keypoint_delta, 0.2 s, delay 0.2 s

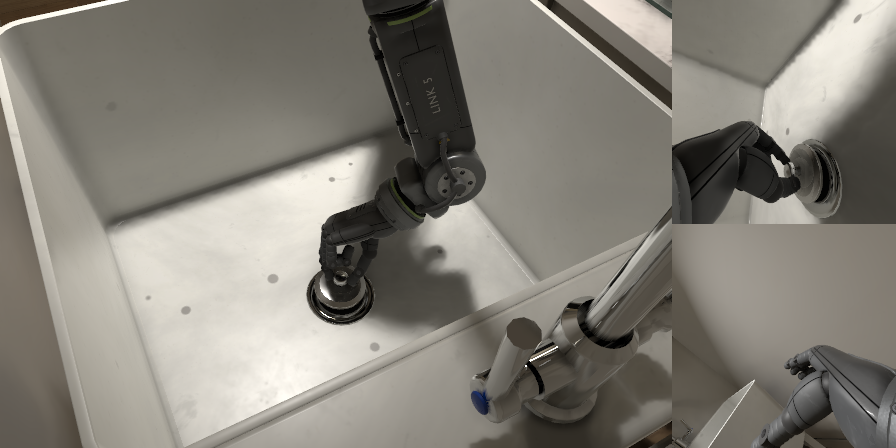R -330 327 917, 51 -1 -86, -86 0 -51, 81, tips 13 -10 103, 18 89 104, 3 90 105, -11 90 102, -24 88 86. L 34 625 393, -11 89 -45, 97 0 -24, 8, tips 13 -25 105, 13 -55 105, 5 -37 58, -8 -34 51, -18 -34 46. Camera 665, 3 80 60, 100 -4 0

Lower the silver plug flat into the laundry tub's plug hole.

R500500500500500500500500500 L502515498493500501508501497t501496499i500504499m500500500r500500500l500500500
